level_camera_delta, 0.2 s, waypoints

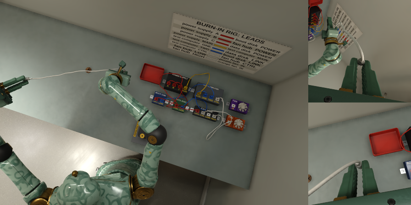R -149 997 345, 17 82 55, 96 0 -29, 10. L -503 756 230, 83 21 52, -17 -79 59, 10. Base. Camera 1272, 1 98 19, 100 -1 0

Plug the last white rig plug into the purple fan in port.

R503501500500500500490 L503500501500500500490 B501477460
